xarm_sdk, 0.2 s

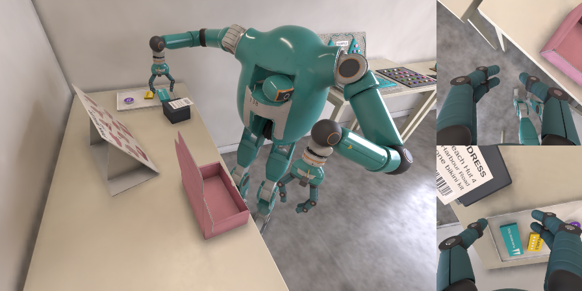R 140 -589 117, 3 1 -100, 71 -71 1, 75, tips 0 -47 146, 12 45 147, -12 45 147. L 446 252 136, 31 -1 -95, 1 -100 2, 33, tips 0 26 145, 12 -24 146, -12 -24 146. Base. Camera 912 264 699, -64 -39 -66, -56 83 4
right.set_servo_cartesian([140.1, -589.0, 116.8, 179.5, -1.6, 44.9])
right.set_gripper_position(503)
right.move_thumb(0.0, -46.5, 145.6)
right.move_index(11.5, 45.1, 146.5)
right.move_middle(-11.5, 45.2, 146.7)
left.set_servo_cartesian([446.3, 252.0, 135.8, 178.9, -18.3, 0.9])
left.set_gripper_position(219)
left.move_thumb(0.0, 25.7, 145.1)
left.move_index(11.5, -24.1, 146.2)
left.move_middle(-11.5, -23.9, 146.1)
base.move(0.0, 0.0, 0.0)

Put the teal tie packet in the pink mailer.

right.set_servo_cartesian([103.3, -624.3, 112.0, 179.4, -0.6, 50.5])
right.set_gripper_position(508)
right.move_thumb(0.0, -47.0, 145.6)
right.move_index(11.5, 45.4, 146.5)
right.move_middle(-11.5, 45.6, 146.7)
left.set_servo_cartesian([446.3, 252.0, 135.8, 179.0, -18.3, 0.8])
left.set_gripper_position(221)
left.move_thumb(0.0, 25.4, 145.0)
left.move_index(11.5, -24.2, 146.2)
left.move_middle(-11.5, -24.5, 146.1)
base.move(0.0, 0.1, 0.0)
